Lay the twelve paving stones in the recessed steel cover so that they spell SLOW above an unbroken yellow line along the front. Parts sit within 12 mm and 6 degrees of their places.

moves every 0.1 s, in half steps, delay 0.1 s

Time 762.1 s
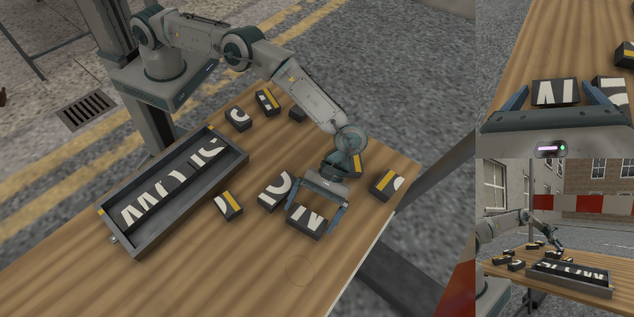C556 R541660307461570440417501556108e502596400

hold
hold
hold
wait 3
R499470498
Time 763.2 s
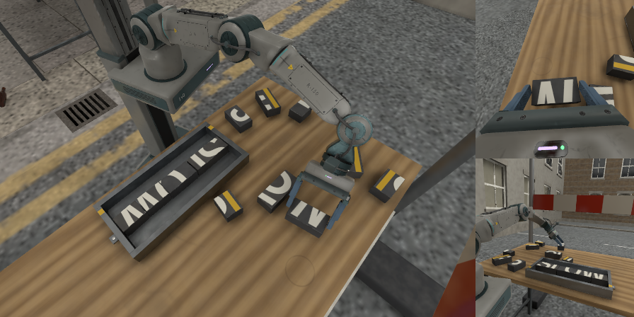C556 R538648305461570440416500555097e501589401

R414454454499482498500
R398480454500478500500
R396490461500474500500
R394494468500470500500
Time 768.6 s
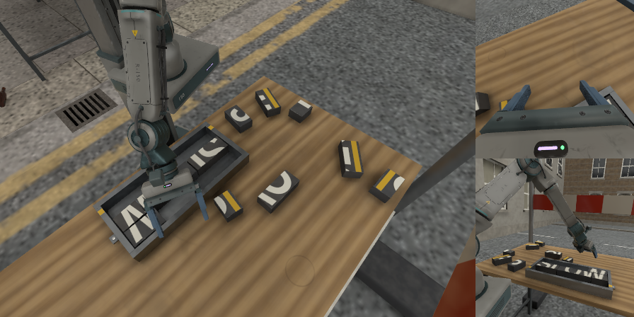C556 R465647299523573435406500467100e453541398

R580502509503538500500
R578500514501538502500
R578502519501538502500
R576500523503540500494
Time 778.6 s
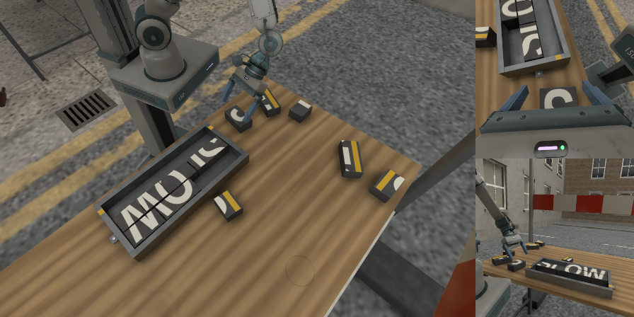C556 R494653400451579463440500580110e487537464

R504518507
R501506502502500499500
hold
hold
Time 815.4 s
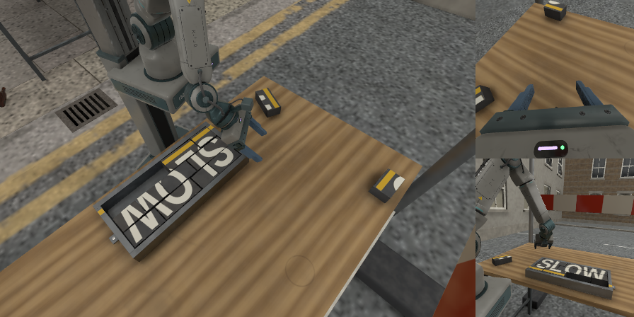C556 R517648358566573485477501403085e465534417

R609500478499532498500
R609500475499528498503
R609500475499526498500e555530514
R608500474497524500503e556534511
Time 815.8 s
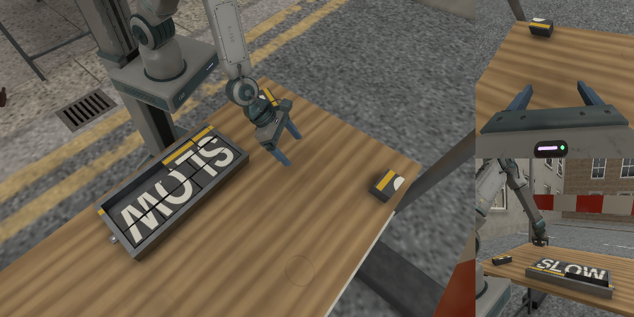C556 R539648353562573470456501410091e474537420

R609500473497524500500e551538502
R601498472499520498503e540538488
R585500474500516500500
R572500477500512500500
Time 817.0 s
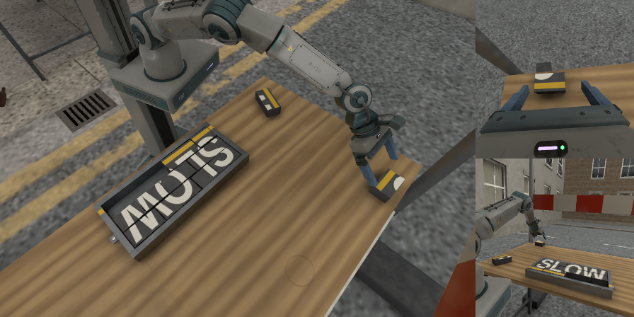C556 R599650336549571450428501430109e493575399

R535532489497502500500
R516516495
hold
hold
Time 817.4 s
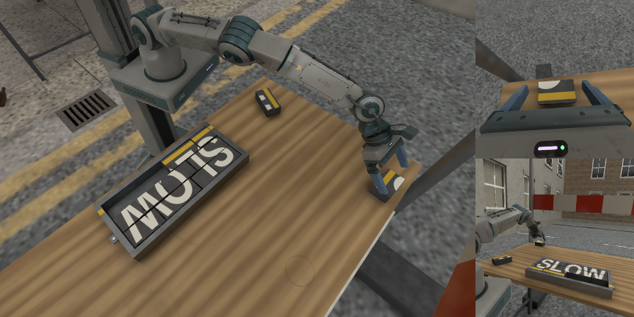C556 R606656333548571449427500432109e501591400

hold
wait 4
R499500498
hold
hold
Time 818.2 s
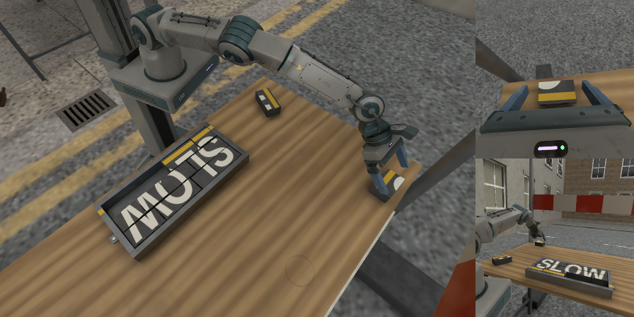C556 R606656333548571448427500432109e501591400

hold
R499516498499500498500
R499530496497502497500
R497530497
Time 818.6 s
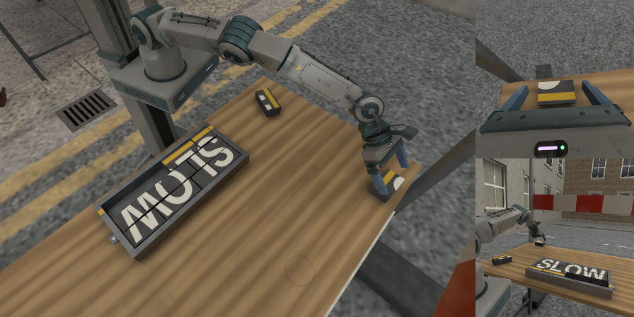C556 R606656333548571448427500432109e501591400

R499514498
hold
R500500500
R500500500500500500464
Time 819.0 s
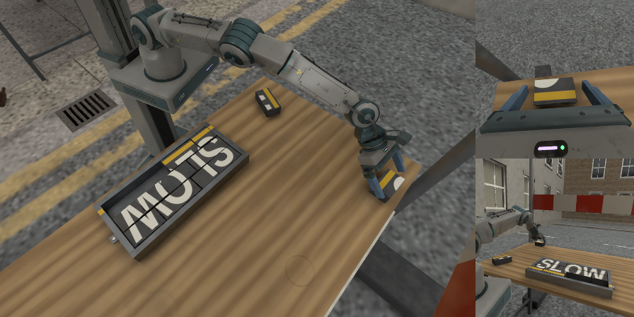C556 R605660333549569447427500432109e501593401

hold
R500500500
hold
hold
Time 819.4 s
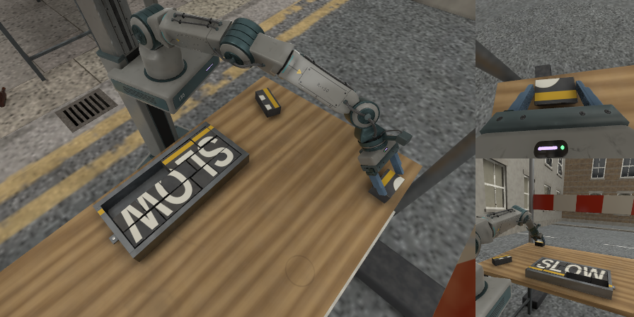C556 R605660333549569447427500432085e502593401

R500500500
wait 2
R500470500
R494440499
R478408492
R454402488
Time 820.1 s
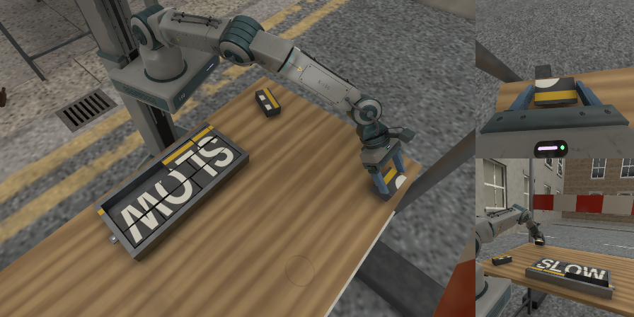C556 R605656333548570447426500432085e501590401

R425426481
R403458479500498500500e427402480
R389484477e426412485
R385492480e432420496
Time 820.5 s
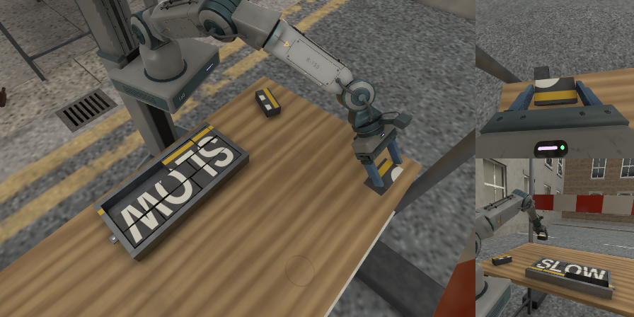C556 R591642330549570448427500432085e489570398

R385496486
R386496487
R386496490
R386498493500500500500
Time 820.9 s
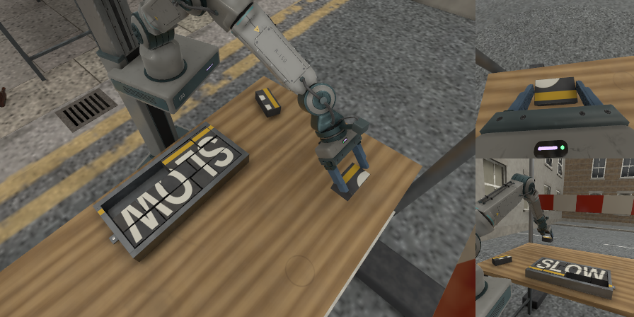C556 R568641326549570448427500431085e477555399

R388498496
R387498497
R385496498
R385494501e491468536
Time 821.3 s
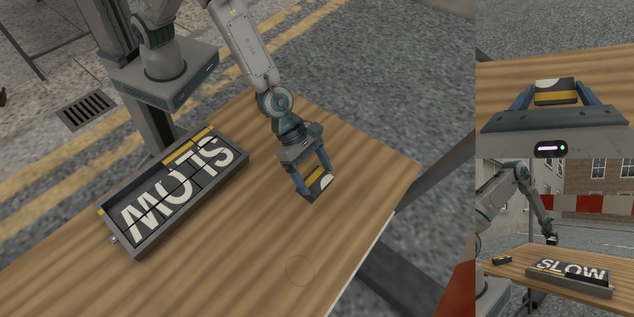C556 R544641325550570449428501431085e473544408

R386496503e481472524
R387498504500498500500e470474514
R387498507e462476508
R385496508e457476504
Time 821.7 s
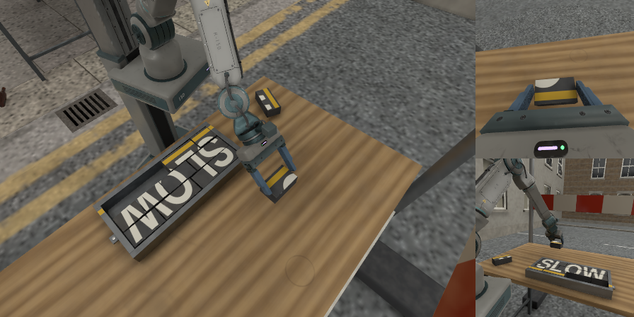C556 R524641326550570449428501431085e469538414

R386498513
R388498514
R388498514498498501500
R388496514
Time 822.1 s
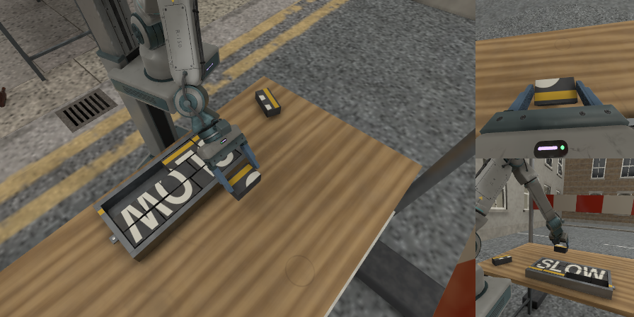C556 R500641328550570449428501430085e460533415

R389496519
R387498520
R388498521500498500500
R388500521
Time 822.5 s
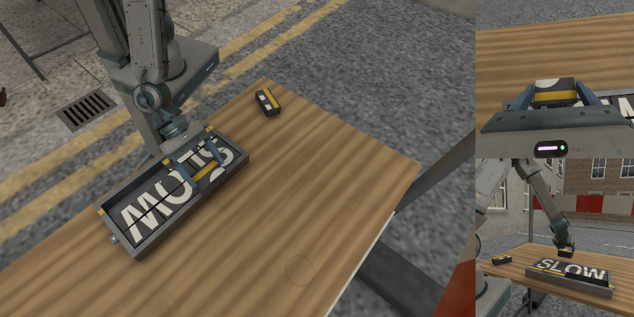C556 R474641332550570450429500430085e450529415

R390500523
R391504525
R391508525500498500500
R397514525e469514471
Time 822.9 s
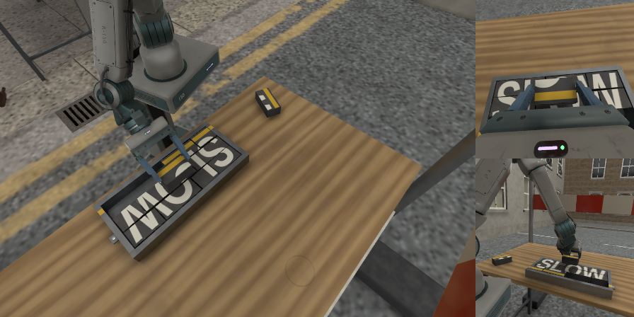C556 R451641337551571450430500429085e441528413

R420518519
R449522513
R477514506
hold
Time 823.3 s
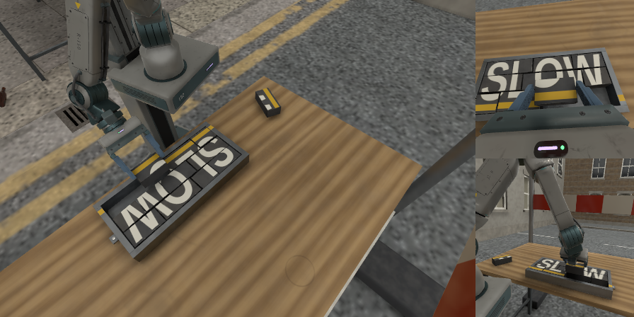C556 R434646341551571451430501428085e436531407

R500498500
hold
R500498500499500498500
hold
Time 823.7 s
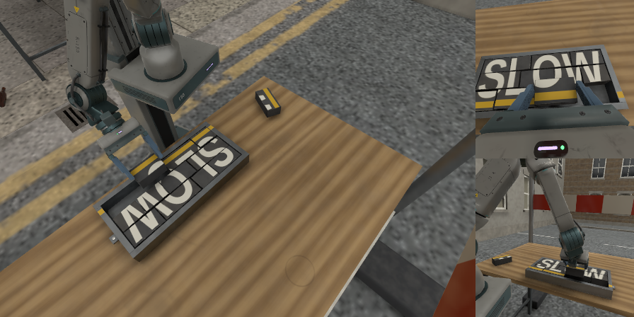C556 R433647342551571451430501428085e436532406

hold
R500514503
R500530503
R501546504500502500500
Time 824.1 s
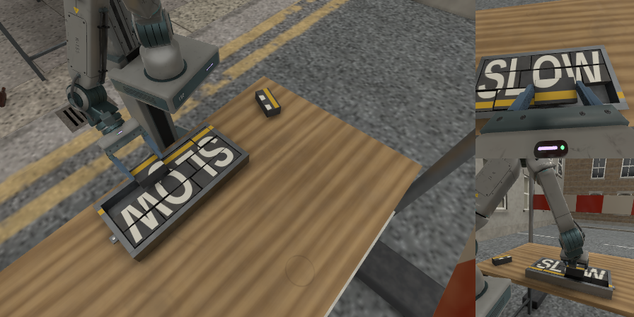C556 R433648342551570451430501428085e436532405

R501548504
R502538506
R501520504
R500506503
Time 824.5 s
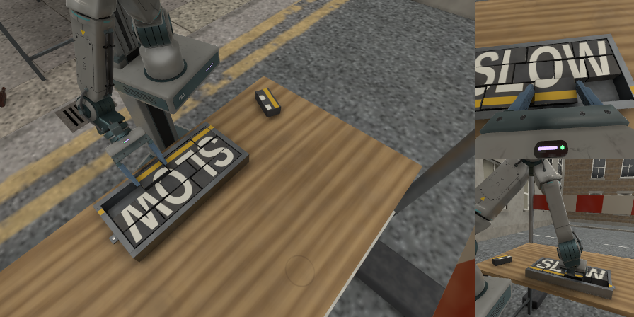C556 R433657342551570450430501429085e437538397

hold
hold
hold
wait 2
R500500500500500500512
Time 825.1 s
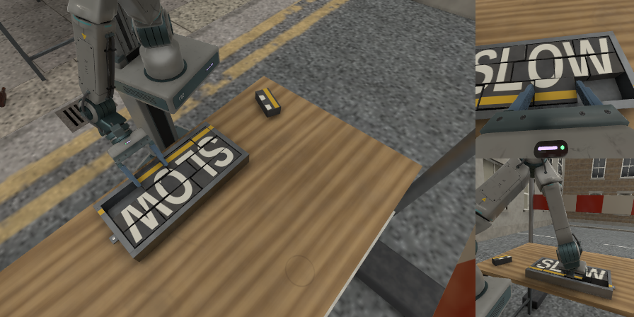C556 R433658342551570450430501429085e437539396

hold
hold
hold
R501496502
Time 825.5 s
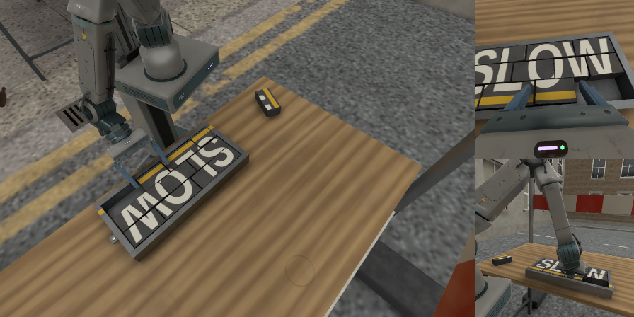C556 R433658342551570450430501429097e437539396

R507472502
R517450505501502502500
R545448515506504508500
R576460523513506513497
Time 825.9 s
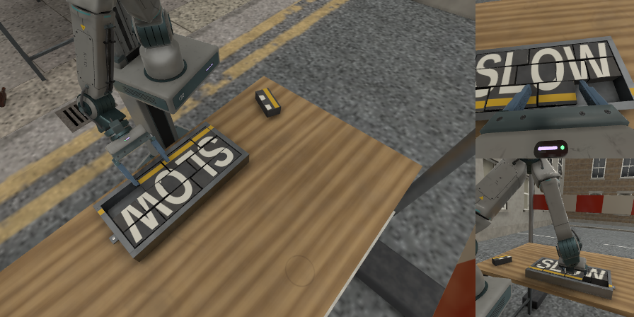C556 R435653343550571450429501429097e437535401

R597478530514508514500
R599492535514510514500
R598502541516510513500
R596502545514510511500
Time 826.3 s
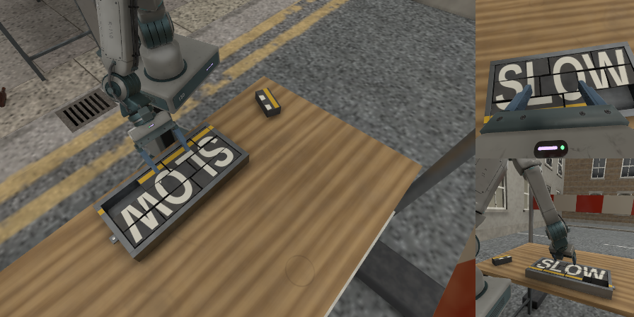C556 R453648348541579455425500433094e444526418

R595502549512512508500
R592500556509512508496
R591500560508510506500
R588500563507510505494
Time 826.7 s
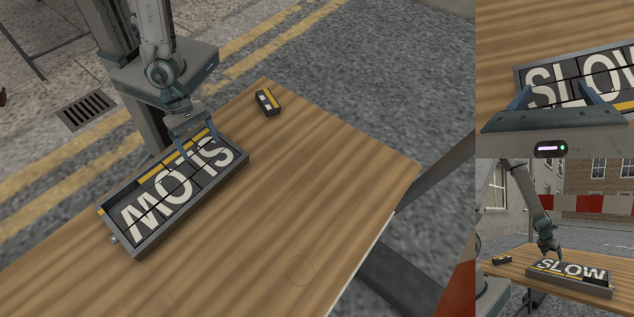C556 R472648358531586459420500440094e448523429

R584502565505510503500
R581502571504510502500
R573500570501508502500
R563500565500508500500
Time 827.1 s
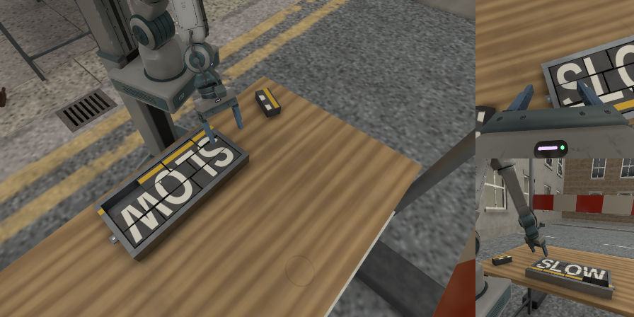C556 R490648372526588460415500447088e455522438

R556500562499508498496
R552500563499508498500
R552500566497506500500
R551500569496508498500
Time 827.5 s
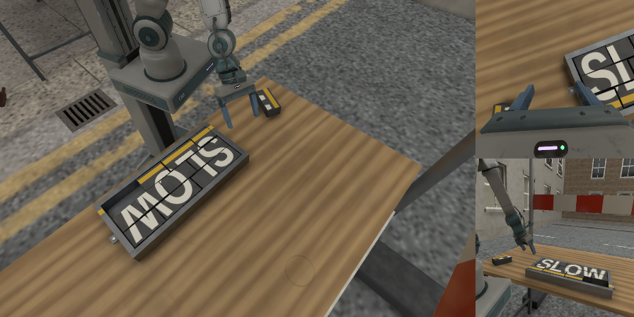C556 R502648385523588458412500452084e464523452

R552502573493508498500
R553502581492508496497
R554506588491508495500
R551512590488508495500
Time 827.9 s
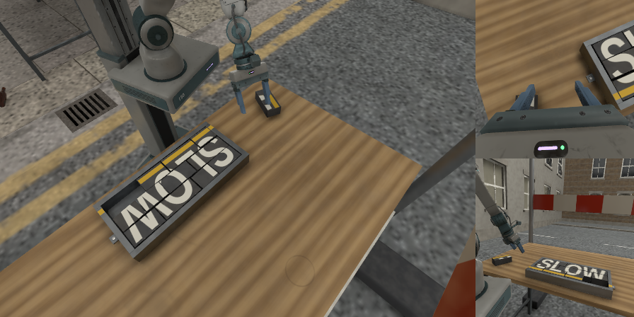C556 R513648400522585453410500457081e471528472

R546522591488508495500
R538528578489508496496
R523536551493504498500
R512530524496502498500
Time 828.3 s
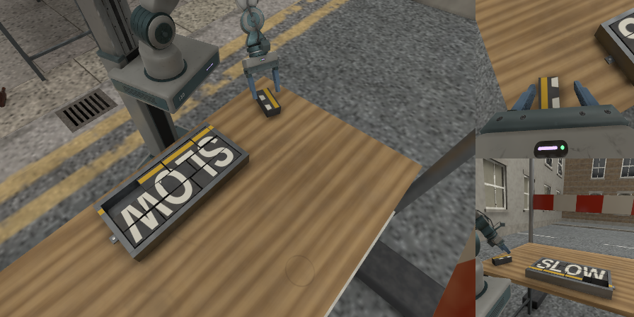C556 R523652418522580445407500463077e475539497

R504516507
hold
hold
R500500500
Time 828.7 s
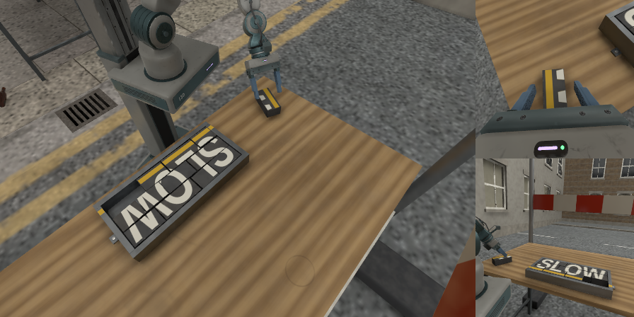C556 R524656422522579443407500464077e478544503

hold
hold
hold
R503516500
R506532501499500498500
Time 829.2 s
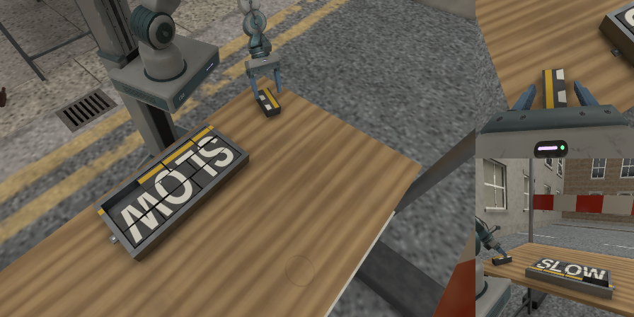C556 R525656422522579443407500464077e478544503

R506528501
R501514502
hold
hold
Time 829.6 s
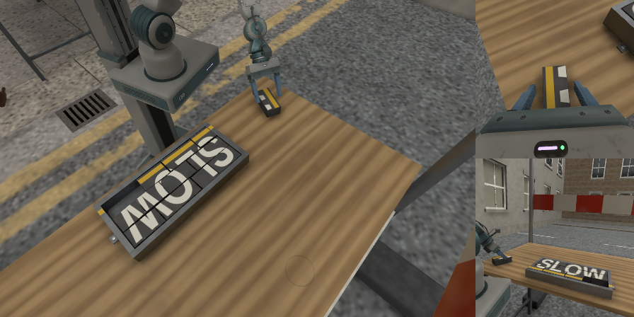C556 R525661422522579442407500464077e482548504

hold
R500500500500500500464
hold
hold
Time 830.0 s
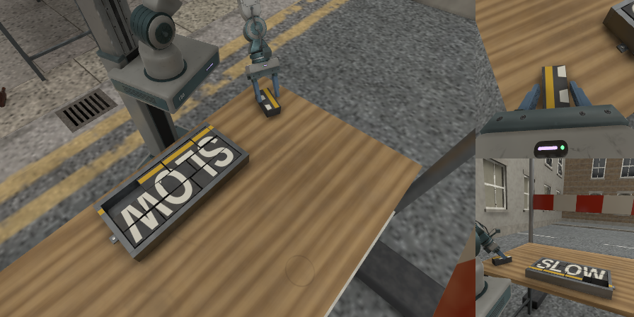C556 R525661422522579442407500464053e482548504

hold
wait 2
R502472499
R499440493500498500500
R493416472502492499500
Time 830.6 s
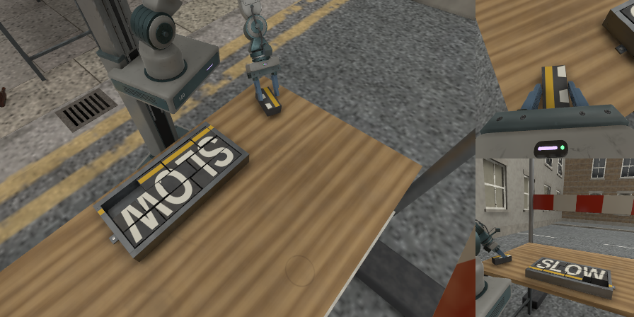C556 R526658422522579443407500464053e480547504

R484410451500486500500
R479430427500478500500
R472454409499474498500
R466478399499472498500
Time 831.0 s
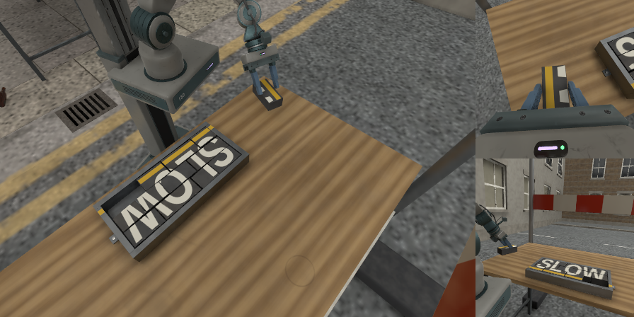C556 R522643410529579447412500453053e469532492

R466490401500470500500
R465496410500470500500
R466496417500472500500
R464496421499472498500
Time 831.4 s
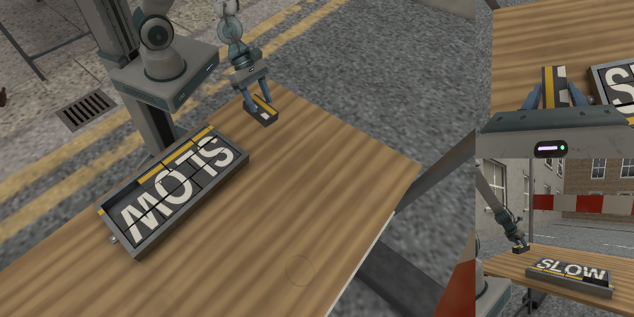C556 R515641390540579454424501435053e467525467

R461494421499472498500
R457494419499470498500e494504420
R452494416500468500500
R445498413498466501500
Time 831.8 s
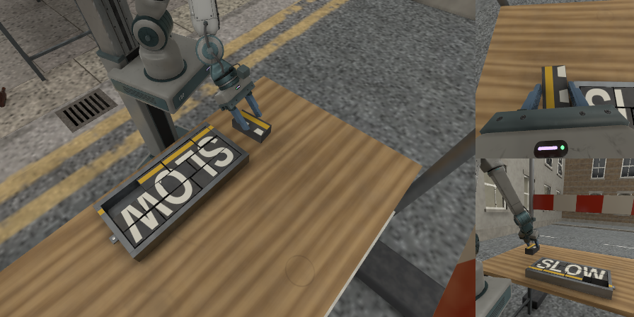C556 R507641374550579464440501420053e464524448

R438496411497464500500
R435496414499462498500
R433496421500462500500
R432498426500462500500e512544410
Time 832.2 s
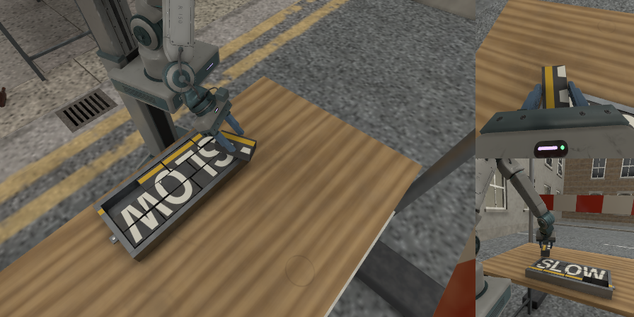C556 R494641356558579479464501407053e467529430

R427496433499462498500
R425496437499462498500
R422496442499462498500
R420496447499462498500
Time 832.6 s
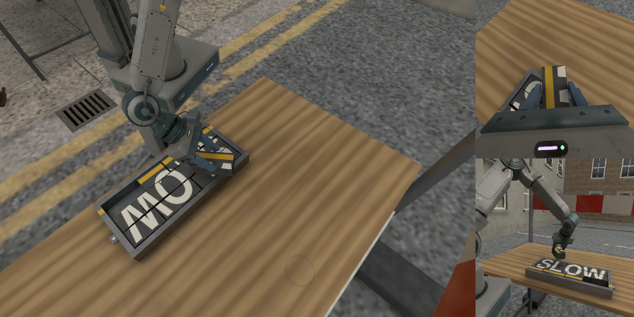C556 R479641342561579496491501400053e468538411

R418496453499462498500
R413496457499462498500
R411498464499462498500
R411498467499462498500
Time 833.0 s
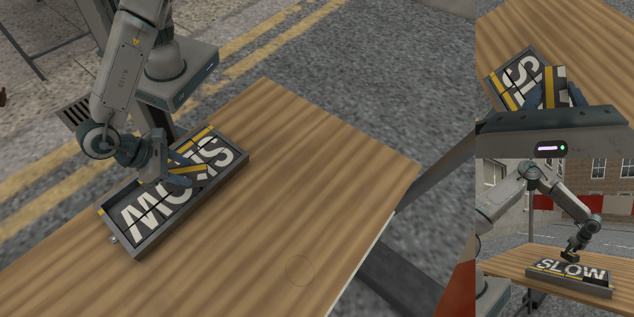C556 R461641333560579513520502402053e461548395

R408496472499462498500
R403496476499462498500
R401500483499462498500
R399502487499462498500
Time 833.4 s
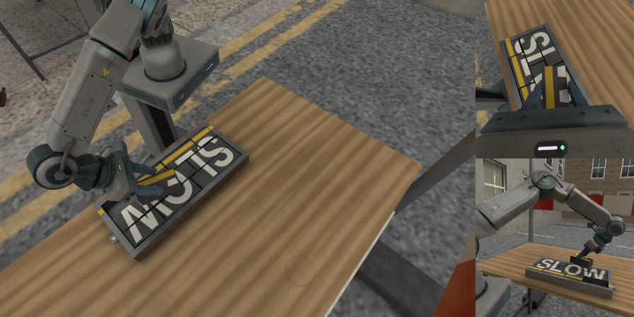C556 R441641327554579530546501411053e450558382

R396506492497462500500
R398512498498464501500
R420520501500472500500
R450522502502482499500
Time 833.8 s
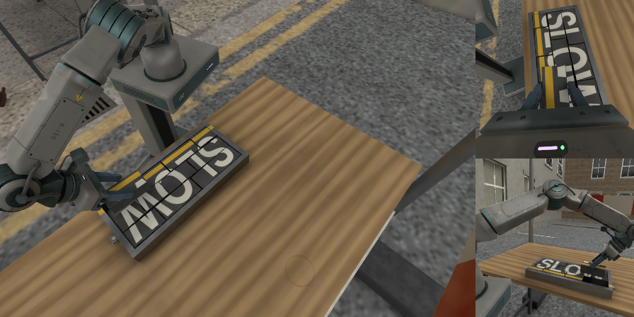C556 R420643326544579543568501427053e438567374

R477514503
R494504502
hold
hold
